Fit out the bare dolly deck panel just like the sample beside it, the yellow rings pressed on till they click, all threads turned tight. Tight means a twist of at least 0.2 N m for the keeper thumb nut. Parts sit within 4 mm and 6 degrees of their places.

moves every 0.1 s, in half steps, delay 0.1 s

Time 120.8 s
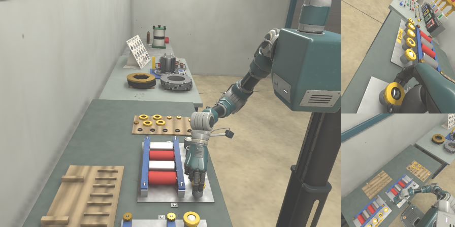C525 R534656448499600501484501401042t516518624i524575625m506575625r490543556l478542551e578611540

R501518499t507555472i496469490m499471487
R503522497t507555472m499472488r500500499
R503528497t506555472m499472489
R503534500
R503536500
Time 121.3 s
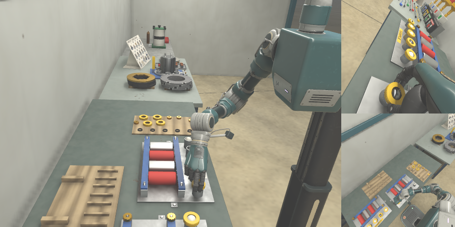C525 R534657447498600500484500401041t515517624i523574625m506573624r490543556l478542551e578611539

hold
R501530501t505546483i499478494m499480493
R501520501t501517497i500493499m500493499
R501506501t501500500i500501500m500501500
R503494500t500499500i499502500
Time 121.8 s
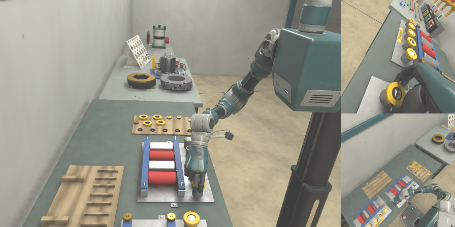C525 R534657447499600501485501401045t515515624i524575625m505574624r490543556l478542551e578611539

R503482500t500499500m501501500
R503482500t500508499i500499500m501501501r500497510l501497508
Rt501522496i500492499m500494499r500497508l501497507
Rt503540488i499482496m499484495r500499504l501499503
R503498497t506553477i497471492m499474490r500501497l501501498
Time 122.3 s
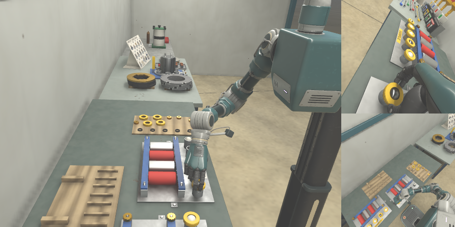C525 R534655448499600502484501401042t515519624i524576625m505575624r490540563l479539557e578611540

Rt506549479i497473492m500476491
Rt505544483i497476493m500479492r500500497l500500498
Rt504532491i498484497m500487496r500500498
R501508499t501505499i500499500m500497498r500500501l500500501
R501506499t500493501i501506501m500502500
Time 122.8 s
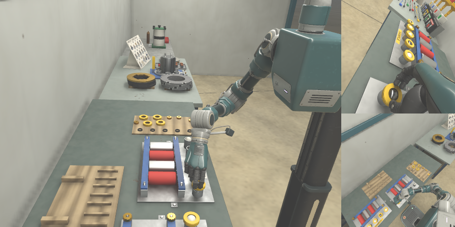C525 R534653448499600501484501401031t514525623i523570624m505572624r490541560l479540554e577611540

Rt500493501i501507501m500503500
Rt500492501i501508501m500504501
R503512500t500492500i500506500m500504500
R504518502t500487500i500505500m500505500r500500501
Rt501498501i499500500m501501500r500499505l500499504
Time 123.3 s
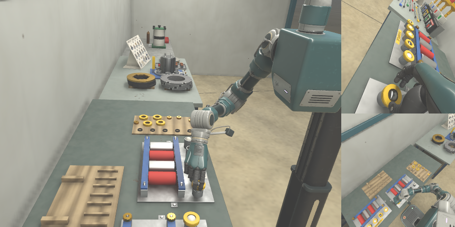C525 R534654447498600501484501401043t514521623i524580625m505578625r490541562l479540556e577611539

Rt501505501i499495500m501497500r500499504l500499503
Rt502512499i499491499m501492499r500501500l501500500
Rt503519497i499489499m500490498r500500497l501500497
Rt503518496m500492498r500500497
Rr500500497l500500498
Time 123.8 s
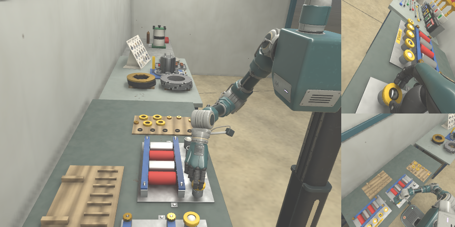C525 R534654448498600502484502401034t514525623i523574625m506573624r490540562l479539556e577611539

Rt502516496r500500497l500501498
R501514499t502513497i500495499m500496499l501501498
R501512499t502510498i500496499m500497499r500501497l500501498
Rt502508499i500497500m500498500l500501498
Rt502507499i499498500r500501497l500500498
Rl500501498
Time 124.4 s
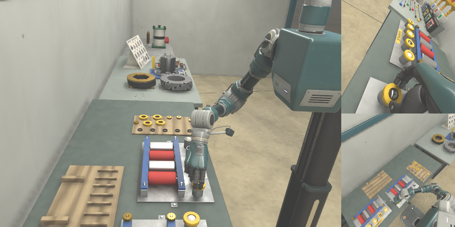C525 R534653448499600502484502401035t514524623i524575625m506573624r490541558l479541553e577611539

Rt501506499i500498500m500499500r499501498
Rt501505500i500499500m501500500
Rt501504500m500501500r500502499
Rt501503500i499500500r500501500l500500501
R504510499t501502500r500500501
R504508499t501503500
Rt501506499i500498499m500499500
Rt502507499i500497500m500498500
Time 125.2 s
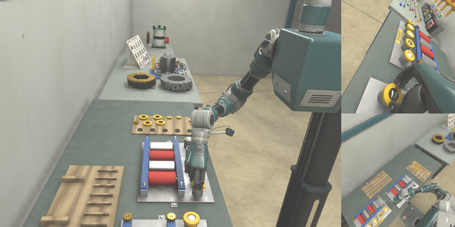C525 R534653448499600502484502401035t514524624i523575625m506574624r490542557l478542552e577611540

Rt502508499i500497500r500501499l501500499
Rt502509499m500497500
Rt502507499m500498500l500500499
Rt502504500i500499500m500499500
Rt501503500m500501500l500500501
Rt501498500i500502500m500503500r500500503l500500503
R501506499t501492500i500504500m500505500r500498505l501498506
R501504499t501490501m500505501r500497508l501498507
R503492500t501489501r500498506
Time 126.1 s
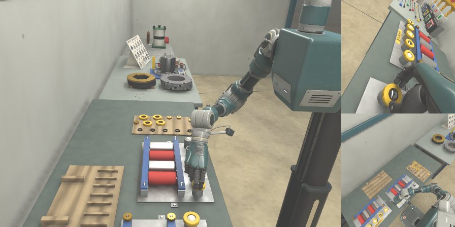C525 R534653447499600502484501401040t514523623i523577625m506577625r490542560l478540555e577611539

R503474503t501489501r500499505l501499503
R494460522500504500500t501492500i500503500m500503500r500500502l500500501
R477454557500508500500t500496500i500504500m500504500l500500501
R465462585500520500500t500499500
R459478599500536500500
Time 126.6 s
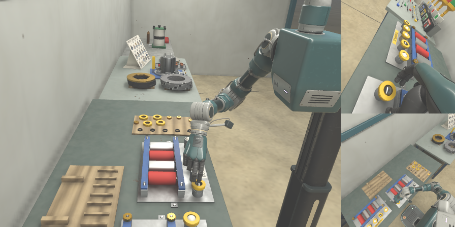C525 R531645456499600502480501402057t515510625i523582625m506582626r490540566l478539560e577605548

R460490601500546500500e549468558
R460496601500552500500
R457498601500554500500
R456500602500556500500
R456500602501556499500
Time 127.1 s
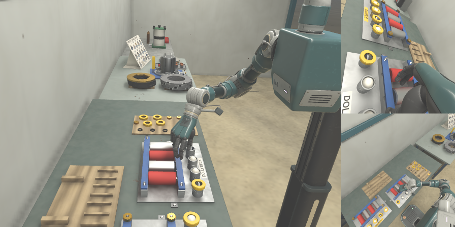C525 R518643486500600501435501424057t515510625i523582625m506583626r490540566l478539560e590596562

R457500601503556500500
R457500601501554501500
R459500602501554501500
R459498602501556501500
R457500601500556500500
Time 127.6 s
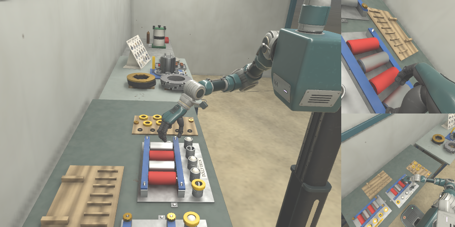C525 R507642511500600502408501461057t515510625i523582625m506583626r490540566l478539560e597592566

R457500601500556500500
R459500602503554500500
R459500602503554500500
R457500601500556500500
R457500601500556500500
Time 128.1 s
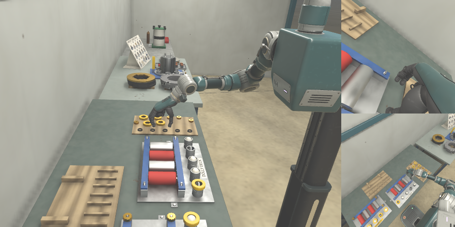C525 R496642539501600502401501511057t515510625i523582625m506583626r490540566l478539560e597596563

R457500601503556500500
R459504599503554500500
R459508599501554501500
R459520596501548501500
R460536589500538500500
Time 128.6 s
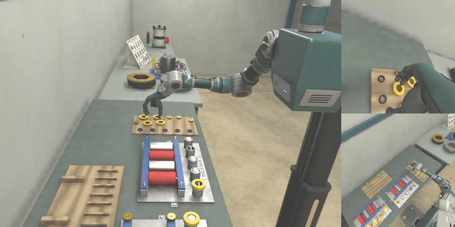C525 R484644567501600501419500558057t515510625i523582625m506583626r490540566l478539560e585600558

R470546567501524499500
R485550536503510500500
R495538510
R501518499
hold
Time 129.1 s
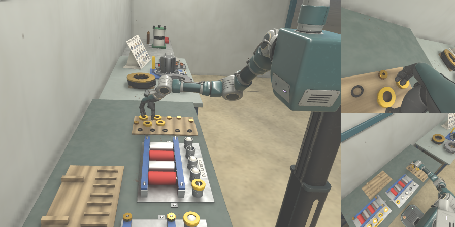C525 R479655580501600501428500570057t515510625i523582625m506583626r490540566l478539560e579601554

hold
R500512497
R500524497
R502534496
R503534497t500503500i500497500m500497500
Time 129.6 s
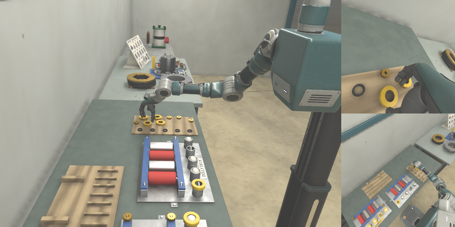C525 R479659580501600502428500570057t515510625i523582625m506583626r490540566l478539560e578602552

R503528497t500505500i500495500m500495500
R501518499t500505500m500495500
Rt500505500i500495500m500494500
Rt500504500i500495500m500495500
Rt499500500i501500500m500499500
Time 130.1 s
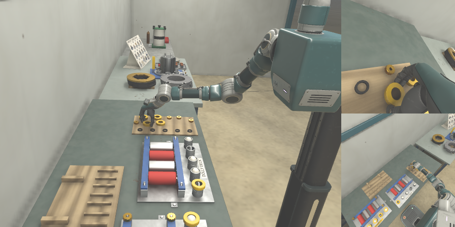C525 R478664580501600502428499570046t515515625i523576626m506576626r490540566l478539560e578603551

Rt500508499i500497500m500497499r500500499l500500499
Rt501517497i499493499m500493498r500500497l501500497
R503500497t502522495i499490498m500490497
Rt502521496i499490498r500500497l501501497
Rt502522496i499487498m500487497r500500497l501500498
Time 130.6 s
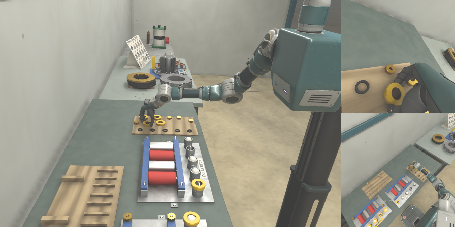C525 R479664580501600502428499570043t515518624i524576625m506576625r490540563l479540557e578603551

R503488497l500500498
R503466497r500500497l500500498
R507438487500496500500t502523495i499489498m500489497l500500498
R516416471500490500500r500501497l500501498
R527418447500476500500
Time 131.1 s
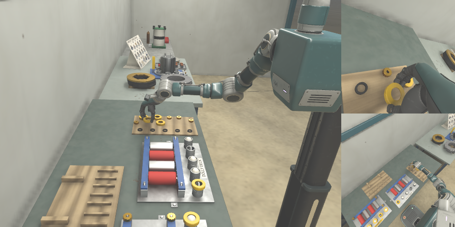C525 R481650576501600502425499566043t515517624i524575625m507575625r490541558l479540553e581602554

R538434423500462500500m499489497r500501498l500501498e551478540
R545456408500452500500
R550474401499446499500
R550486398499444499500i498489498r499501499l500501499
R551494397499446499500
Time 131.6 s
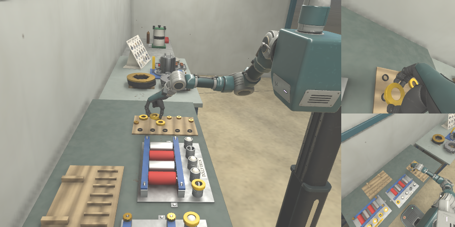C525 R491642554501600502405500530043t515517624i524575625m506575625r490541557l478541551e595596563

R551498397497446500500
R550500395497444500500
R551500397500444500500
R551500397500446500500
R551500397497446500500
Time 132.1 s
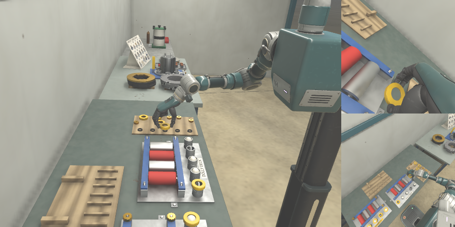C525 R506642524501600502403501476043t515517624i523575625m506575625r490542556l478542551e601591567

R551500397497446500500
R550500398500446500500
R549498397500446500500
R549498397499446499500
R551500397499446499500
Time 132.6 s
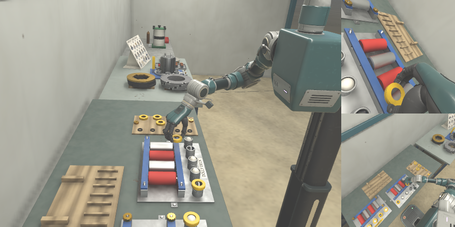C525 R519642497501600502427502432043t515517624i523575625m506575625r490542556l478542551e597591568

R551502397497446500500
R550506398497446500500
R550512401500452500500
R548520402500462500500
R541528421500476500500
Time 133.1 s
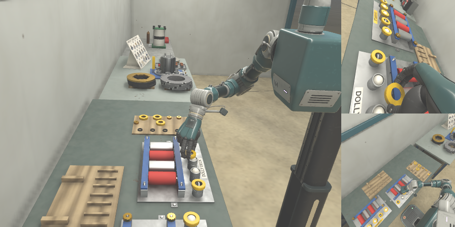C525 R530645474500600502459502409043t515517624i523575625m506575625r490542556l478542551e588600559

R526536451500490500500
R512532478
R506516492
hold
hold
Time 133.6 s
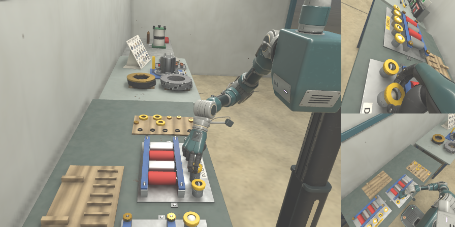C525 R534651467500600502463502407043t515517624i523575625m506575625r490542556l478542551e588604554

R501502499499500499500
R503504500500500497500
R501508501
R501514499
R501516499
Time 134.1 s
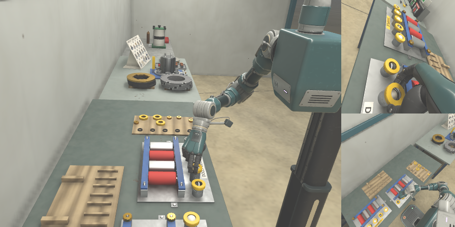C525 R534654468502600502463502407043t515517624i523575625m506575625r490542556l478542551e588604554

R501514499
R503508497
hold
hold
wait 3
R504500499
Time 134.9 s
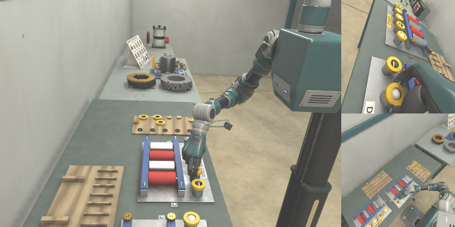C525 R534655467501600502463502407043t515517624i523575625m506575625r490542556l478542551e589604554

hold
hold
R501502499t503529493i499486497m500487496r500501500
R501506499t505545483i498477494m500478492l501499501
R501510499t507555473i497471490m500473488
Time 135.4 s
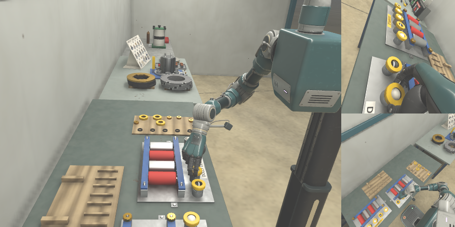C525 R534655468501600501463502407042t516518624i524575625m506574625r490542556l478541551e589604554

R503516497t507555473i497471490
R504522499t507556472i497469489m499472488l500501499
R504528499i497470490m498472489
R504530499t506556472
R506532500
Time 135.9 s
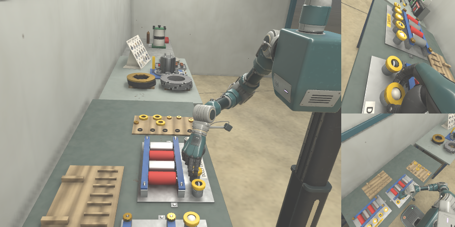C525 R533656467500600501463501407041t515517624i525573625m508573624r490543556l478542551e589605553

R506532500t506555474i496473492m497473490
Rt504543484i496480494m498480493
R503518500t502516498i498493499m500493499
R501502501t501500500i500501500m502500500
R501490501t501499500i500502500m501501500
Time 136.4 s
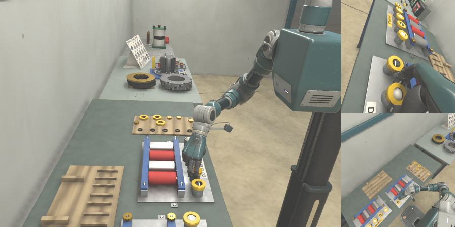C525 R534657467501600501463501407043t515515625i526573625m506574624r490543556l478542551e589605553

R503480500t501499500i500502500m501501500
R503482500m501500500
Rt500515498i498495500m499495500r500498509l501497508
R503498497t502533492i497486498m499487497r500498507l501497506
Rt504548481i496476494m499477492r500499503l501499503
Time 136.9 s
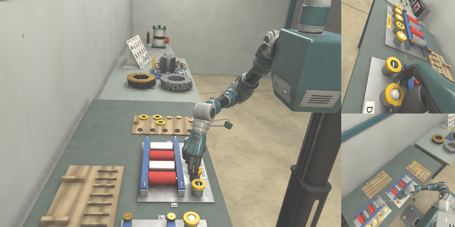C525 R534654468502600502463502407043t515518624i525576625m506576625r490541563l479539556e589604554

Rt505548480i497475493m499476491r500500497l500501498
Rt504542484i497478494m499478492
R501506499t503524492i498489497m500488496
R503506500t501506498i499500500m500497499r500500501l500500501
R503504500t500495501i501506501m500503501r500500502
Rt500494501i501507501m500504501
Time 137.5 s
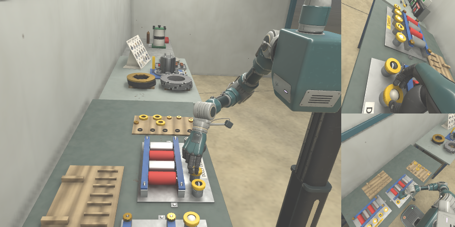C525 R534653467501600501463502407033t515524623i524570624m506574625r490541561l478540555e589604554

R501506499t500493501i501507501m500504501
R501510499t500493500i500505500m500504500
R501516501t500489500i500505500m500505500r500500501l501499501
Rt500497501i499496500m500496500r500499504l501499504
Rt500500501i499497500m500497499
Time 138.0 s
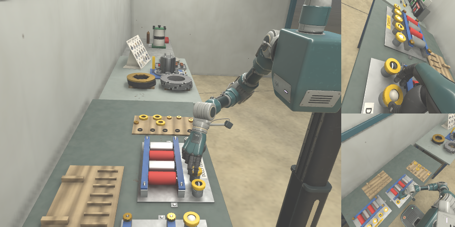C525 R534653467501600502463502407040t515522623i524577625m506578626r490540564l479539558e588604554

Rt500507500i499494499m500494498r500500501l500500501
R503516500t501514498i499493499m500493498r500500497l500500497
Rt501518496i499491498m500492498l501500497
R501512499t501516497i499493499m500494499r500500497l501501497
R501510499t501510499i499495500m500496500r500500497l501501498
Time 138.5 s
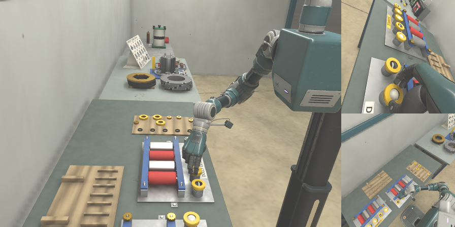C525 R534653468501600502463502407035t515524623i524574625m506574624r490540562l479540556e588604554

Rt500504500i500499500m500499500l500500498
Rr500501499l500500499
hold
Rt500505500i499497500m500498500
Rl500500501
hold
Rt500506499i500497500
R501510499
R501508499r500501499l500501499
Rt500505499r500501498l500501498
Rt500504500i500498500m500499500r500501499
Rt500503500i500499500l501500500
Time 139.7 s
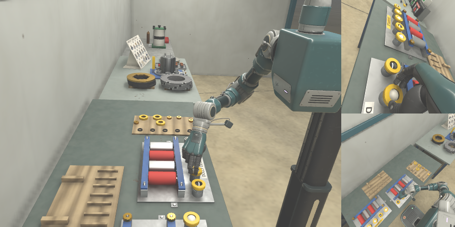C525 R534653467501600502463502407035t515523624i524574626m506574625r490542560l479540554e588604554

Rt500502500m501500500r500500501l501499501
Rr500499502l501499502
Rt500501500r500499502l500499502
Ri500500499
Rt500501500i500500499r500500499l500500499e509502497
R503506500t500499500i500501500m500501500
R503504500i500501501m500502500r500501499
R501500499t500497500i500502501m500502500
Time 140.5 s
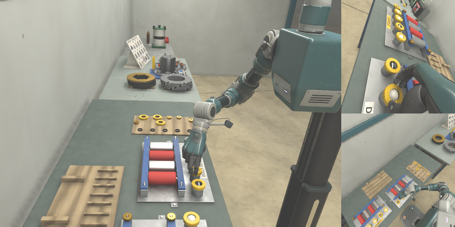C525 R534653467501600502463502407036t515524624i524575625m507575625r491541560l479540554e589604554

R501484499t500496500i500503500m500503500
R498468504i500502500
R486456532500504500500t500490500i500507499m500507500r500499502l500500502
R473456561500510500500i500506500r500498503l500499502
R461468584500524500500i500504500m500503501r500499504l501499503
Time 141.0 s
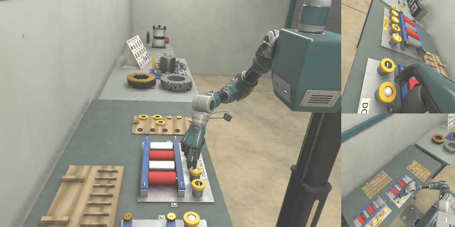C525 R529644477501600502458502409055t515513624i524583625m507583625r491540562l479539556e588599559

R457482592500536500500t500497500
R459492594500544500500r500500502l500500502
R457496592500550500500r499500502
R455498592501552501500l500500501
R456500593501552501500m500501500l500500501e533482515
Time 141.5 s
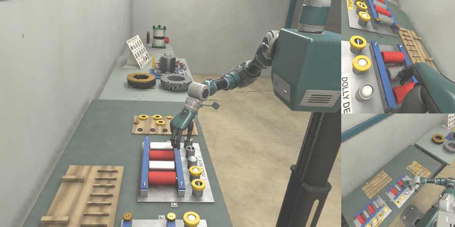C525 R517642502502600501424502435056t515511624i524583625m507582626r490540566l479539559e595588569

R456500593501552501500
R456500593501552501500
R456500593501552501500
R456500593503552500500
R456500593503552500500
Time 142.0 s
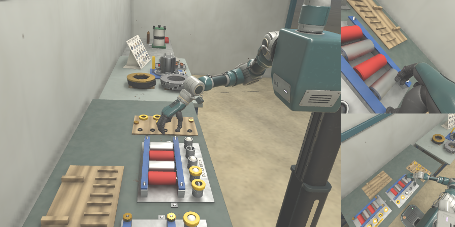C525 R506642525501600501404502474057t515511624i524583625m507583626r490540566l478539559e601587570

R457500592501552501500
R457500592500552500500
R456498593501552499500
R455498592503552500500
R455498592501552501500
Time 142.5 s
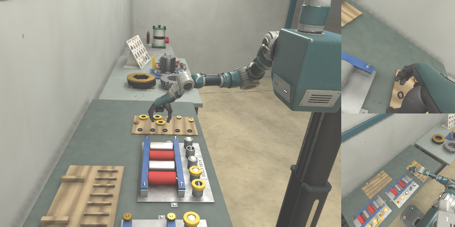C525 R494642551502600501402501522057t515511624i524583625m507583626r490540566l478539559e597593566

R457500592501552501500
R457498592503552500500
R456500593503552500500
R455502592503552500500
R456508591503550500500
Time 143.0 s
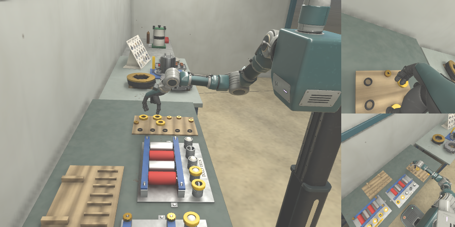C525 R482643577501600501424501565057t515511624i524583625m507583626r490540566l478539559e583597560

R458514589503548500500
R459528582503538500500
R464542572503526500500
R477546546501514501500
R492540518
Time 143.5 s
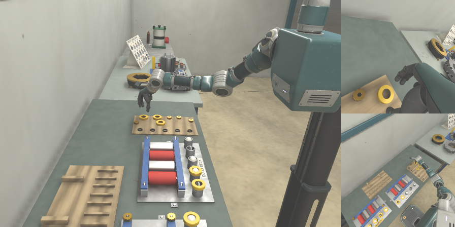C525 R472653598502600500448501585057t515511624i524583625m507583626r490540566l478539559e565595553

R500522503
R503508497
hold
hold
R501510499
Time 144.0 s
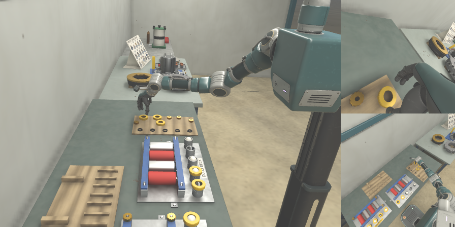C525 R472655598501600501448500585057t515511624i524583625m507583626r490540566l478539559e564596552

R501524499
R502534496
R503534497t500503501i500497500m500497500
R503526497t500506501i500495500m500495500
R503516497t500505500i500495500m500494500
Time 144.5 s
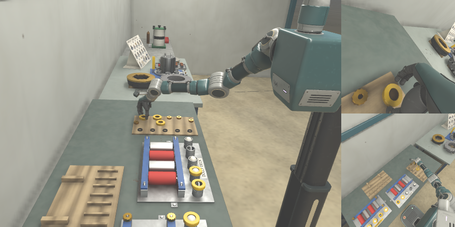C525 R472663599501600501448500585052t515514625i524580625m507581626r490540566l478539559e562597549

R503506497t500504500i500495500m500494500
R503500497t500504500i500495500m500495500
Rt500504499i499498499m500498499
Rt501513498i499495499m499495498r500500498l501501498
Rt501521496i499492499m499491497r500500497
Rt501521496i499490499l501501497
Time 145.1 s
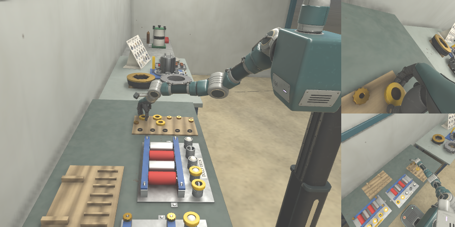C525 R472664598501600501448500585044t515517624i524577625m506577625r490540565l479539558e561597549

R503494497t501522495i499489498m500489497r500500497
R503476497i499488498m500488497r500500497l500500498
R504452496l500500498
R515426481500494500500r500500497l500500498
R524414458500484500500e554498537
